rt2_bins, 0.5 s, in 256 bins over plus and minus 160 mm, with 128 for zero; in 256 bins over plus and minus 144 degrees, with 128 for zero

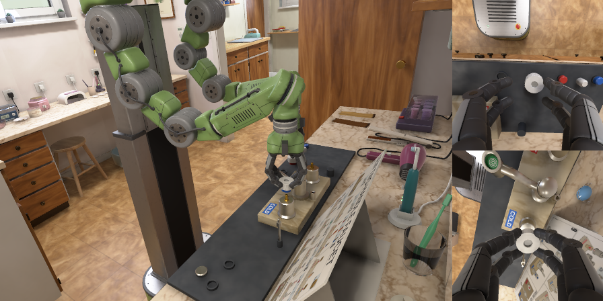R 522 -99 154, 0 0 -100, 93 38 0, 18, tips 19 -16 146, 18 18 145, -18 16 146, -18 -16 145. L 402 216 77, 0 0 -100, 1 100 0, 50, tips 19 33 147, 18 -33 147, -18 -33 146, -18 34 147. Base. Camera 816 -739 593, -54 72 -43, 82 56 -10

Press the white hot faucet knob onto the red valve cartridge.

0 128 128 128 128 128 128 250 128 128 128 128 128 128 128 128 128 128 128 128 128 138 122 128 128 128 153 128 128 128 128 128 128 128 128 128 128 128 128 128 128 128
